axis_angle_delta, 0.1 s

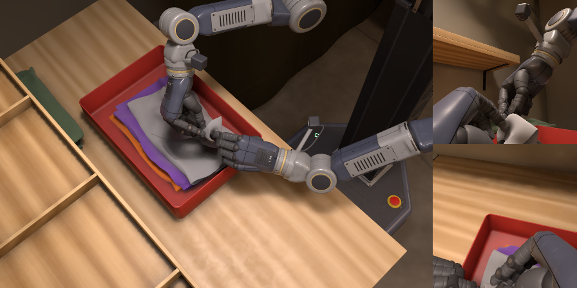R 452 -179 140, -22 54 -81, 96 -3 -27, 0, tips 14 39 125, 24 47 125, 6 49 127, -10 43 56, -22 42 51. L 418 -145 123, 17 -90 -39, -65 20 -74, 15, tips 15 -26 124, 15 -67 125, 6 -44 74, -10 -40 66, -21 -39 60. Base. Camera 759 272 1079, -29 -37 -88, -74 67 -4

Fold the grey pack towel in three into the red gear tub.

right position: 0.0 0.0 0.0; thumb: 0.8 4.5 -2.7; index: -0.8 -2.0 -1.0; middle: -0.3 -2.3 -1.6; ring: 0.0 0.0 0.0; little: 0.0 0.0 0.0
left position: 0.1 0.0 0.1; rotation: -0.34 0.43 0.84 2.4; gripper: 1.7; thumb: 0.0 0.1 0.0; index: 0.0 -0.1 0.0; middle: 0.0 0.0 -0.1; ring: 0.0 0.0 0.0; little: 0.0 0.0 0.0
